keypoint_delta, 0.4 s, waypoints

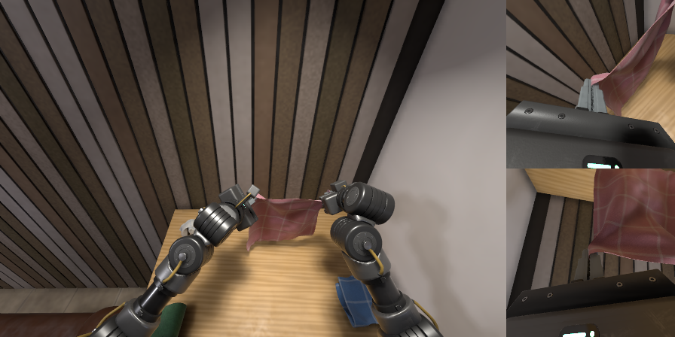R 233 480 481, -4 65 76, -93 26 -27, 2. L -3 486 480, 38 43 82, 50 65 -57, 2. Base. Head 0 38. Camera 1610, 0 62 79, 100 0 0

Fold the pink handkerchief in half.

R500503499498498500506495504 L499499501497497503502503498 B500500500
